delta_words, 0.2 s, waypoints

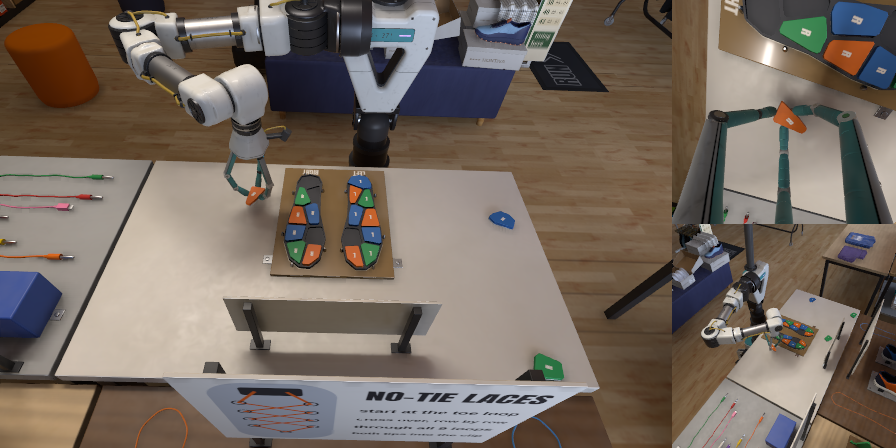R -183 683 655, -6 100 6, -22 4 -97, 28, tips 0 -19 199, 19 11 199, -17 10 200. Base. Camera 733, 2 78 63, 100 -3 0

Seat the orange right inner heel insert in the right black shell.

R right 69 up 1 away 15 tipaway 5 ccw 14 tipleft 2 close 15t500504499i494497498m506497498 B500500500
